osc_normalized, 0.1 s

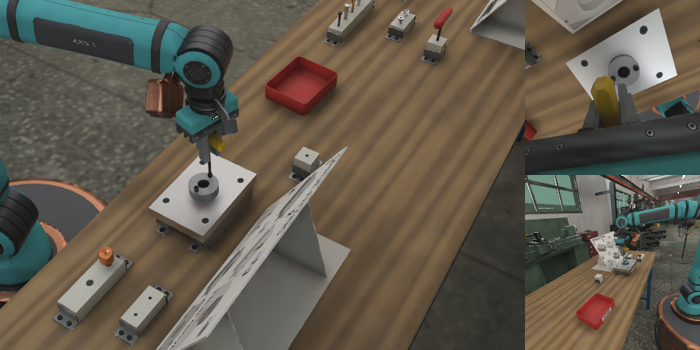R 456 364 151, 0 0 -100, 14 -99 0, 17. Camera 1228 -81 1041, -55 41 -73, 58 82 2

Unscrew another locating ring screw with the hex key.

[0.000, 0.000, 0.000, -0.008, 0.007, 0.108, 0.98]
